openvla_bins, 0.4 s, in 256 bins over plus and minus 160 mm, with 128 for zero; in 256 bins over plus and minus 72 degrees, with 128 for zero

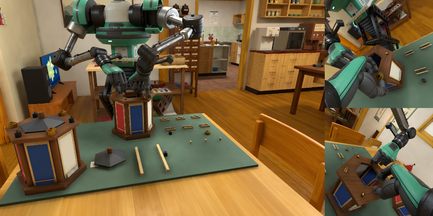R -191 -81 982, 18 97 15, 66 -1 -75, 14, tips 15 33 124, 24 62 125, 6 62 125, -10 40 66, -21 39 60. L -83 -46 930, 0 94 34, 44 30 -85, 20, tips 22 -22 107, 17 -70 107, 6 -45 63, -11 -42 56, -22 -42 51. Base. Camera 468, 0 -94 -34

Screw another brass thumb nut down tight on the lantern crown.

128 128 128 128 128 128 66 127 127 128 128 128 128 128 128 128 128 128 128 128 128 128 130 128 126 128 51 101 50 129 128 128 128 128 128 128 128 128 128 128 128 128 128 128 128 128 128
